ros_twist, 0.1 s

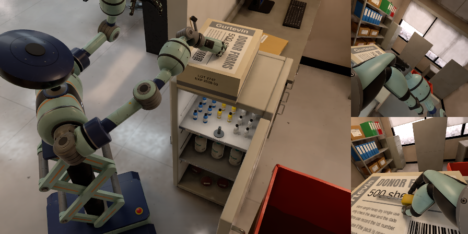R 781 77 1205, 50 49 -71, 71 -70 1, 21, tips 15 22 125, 16 72 125, 6 43 75, -10 41 66. L 464 137 1420, -7 -92 -38, -100 8 -1, 96, tips 15 12 123, 21 -106 124, 4 -106 125, -13 -107 122. Camera 208 -994 2038, 21 64 -74, 95 -32 -1

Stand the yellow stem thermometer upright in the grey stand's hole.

right_twist: {linear: {x: 0.000, y: 0.000, z: 0.000}, angular: {x: 0.00, y: 0.00, z: 0.00}}
right_gripper: {position: 0.016}
right_thumb: {thumb_x: 0.000, thumb_y: 0.018, thumb_z: 0.001}
right_index: {index_x: 0.000, index_y: 0.000, index_z: 0.000}
right_middle: {middle_x: 0.000, middle_y: 0.000, middle_z: 0.000}
right_ring: {ring_x: 0.000, ring_y: 0.000, ring_z: 0.000}
left_twist: {linear: {x: 0.000, y: 0.000, z: 0.000}, angular: {x: 0.00, y: 0.00, z: 0.00}}
left_gripper: {position: 0.096}
left_thumb: {thumb_x: 0.000, thumb_y: 0.000, thumb_z: 0.000}
left_index: {index_x: 0.000, index_y: 0.000, index_z: 0.000}
left_middle: {middle_x: 0.000, middle_y: 0.000, middle_z: 0.000}
left_ring: {ring_x: 0.000, ring_y: 0.000, ring_z: 0.000}
